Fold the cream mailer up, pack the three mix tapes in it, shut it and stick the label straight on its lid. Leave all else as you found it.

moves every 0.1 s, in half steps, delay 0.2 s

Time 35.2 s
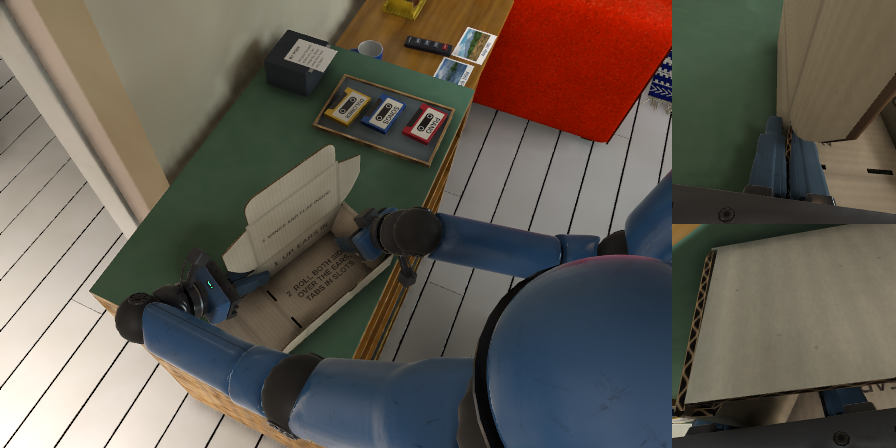C559 R509723379459579545428501431040e612678340 L468718356573544553560496420006e490663289

R497500499503500501490
R495500498503498501494
R495498498503498503494
R497500499505498502491
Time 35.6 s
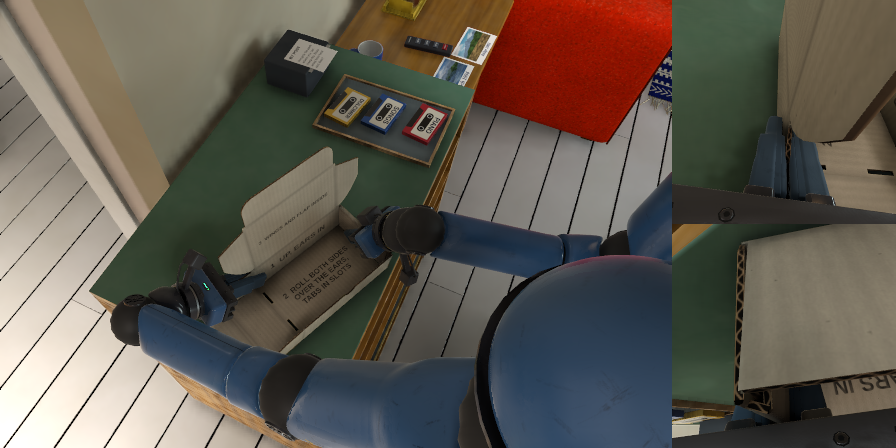C559 R510722380459580545426500433013e612678340 L467718355573544553560496420006e489663288

R496500500504498500493
R496500500503498501494
R495500498503498501494
hold
hold
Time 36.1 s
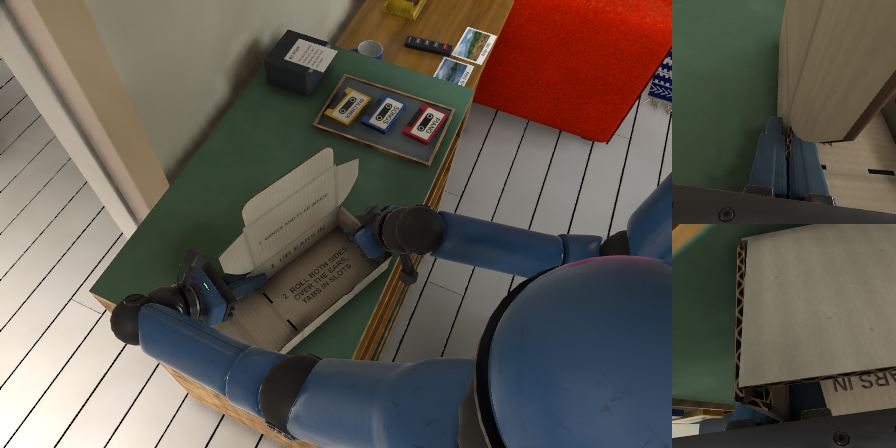C559 R509722380459579545426500433013e612678340 L467718355573544552560496420006e489663288

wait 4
R496510500506498504500
R494520501507498506500
R493530503509498507500
R493540503512500508510
R493542503512500508503
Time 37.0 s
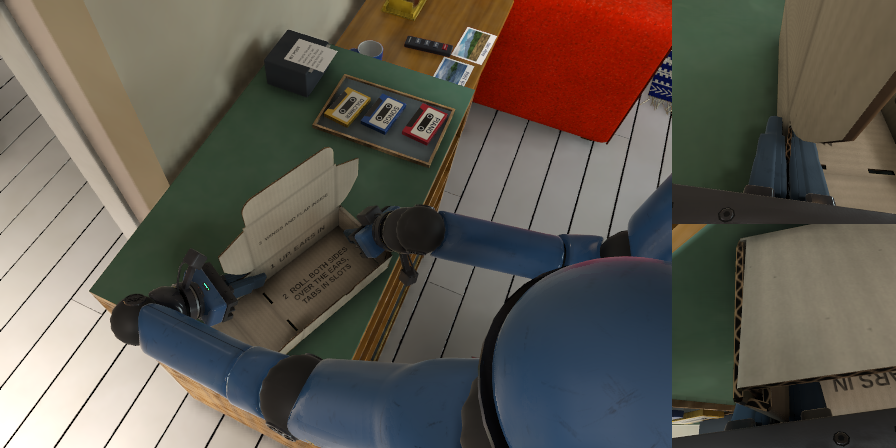C559 R509722380458579545426499433013e612678340 L467717355572545552560496420006e489663288

R495504504500500500500 L495504504500500500500
R495504504
hold
R500502500503500503497
